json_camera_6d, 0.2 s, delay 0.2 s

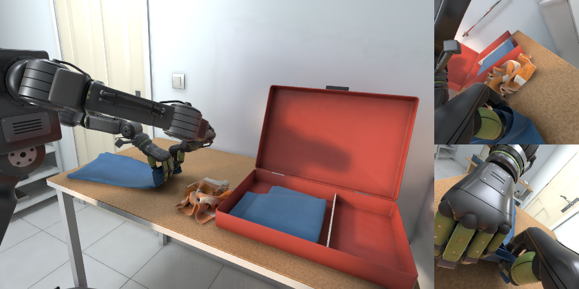R -179 97 1072, -21 90 38, -82 -38 44, 0, tips 17 46 121, 22 61 126, 3 59 125, -12 54 122, -27 56 109. L -211 129 977, 14 96 25, -93 4 38, 0, tips 14 -47 121, 21 -59 126, 4 -57 125, -13 -52 122, -27 -53 109. Base. Camera 501, 4 -94 -33
{"right": {"position": [-0.179, 0.097, 1.072], "rotation": [-0.538, 0.217, -0.815, -0.815, -0.379, 0.438], "gripper": 0.000, "thumb": [0.017, 0.046, 0.121], "index": [0.022, 0.061, 0.126], "middle": [0.003, 0.059, 0.125], "ring": [-0.012, 0.054, 0.122], "little": [-0.027, 0.056, 0.109]}, "left": {"position": [-0.211, 0.129, 0.977], "rotation": [-0.350, 0.286, -0.892, -0.926, 0.042, 0.376], "gripper": 0.000, "thumb": [0.014, -0.047, 0.121], "index": [0.021, -0.059, 0.126], "middle": [0.004, -0.057, 0.125], "ring": [-0.013, -0.052, 0.122], "little": [-0.027, -0.053, 0.109]}, "base": [0.000, 0.000, 0.000]}

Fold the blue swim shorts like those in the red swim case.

{"right": {"position": [-0.141, 0.103, 1.052], "rotation": [-0.553, 0.213, -0.805, -0.808, -0.372, 0.457], "gripper": 0.000, "thumb": [0.018, 0.065, 0.112], "index": [0.020, 0.044, 0.119], "middle": [0.004, 0.052, 0.122], "ring": [-0.012, 0.055, 0.121], "little": [-0.027, 0.056, 0.109]}, "left": {"position": [-0.175, 0.134, 0.957], "rotation": [-0.352, 0.286, -0.891, -0.918, 0.079, 0.388], "gripper": 0.000, "thumb": [0.018, -0.067, 0.111], "index": [0.020, -0.041, 0.119], "middle": [0.005, -0.049, 0.122], "ring": [-0.013, -0.052, 0.122], "little": [-0.027, -0.053, 0.109]}, "base": [0.000, 0.000, 0.000]}
